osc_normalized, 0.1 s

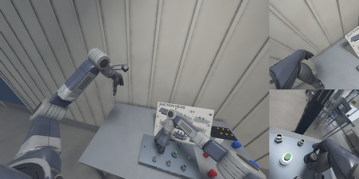R 451 -81 119, 0 0 -100, -89 46 0, 27, tips 15 18 124, 15 75 125, 7 44 74, -10 40 66, -21 39 59. L 563 242 467, 0 0 -100, -100 0 0, 96, tips 15 12 123, 21 -106 124, 4 -106 125, -13 -107 122, -28 -104 102. Base. Camera 121 23 767, 82 21 -54, 25 -97 0

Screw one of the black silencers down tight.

[0.002, 0.001, 0.003, 0.002, -0.005, -0.013, 0.66, 0.000, 0.009, 0.000, 0.003, -0.006, -0.003, 0.000, 0.000, 0.000, 0.000, 0.000, 0.000, 0.000, 0.000, 0.000, 0.002, 0.002, -0.001, 0.000, 0.000, 0.000, -1.00, 0.000, 0.000, 0.000, 0.000, 0.000, 0.000, 0.000, 0.000, 0.000, 0.000, 0.000, 0.000, 0.000, 0.000, 0.000, 0.000, 0.000, 0.000]
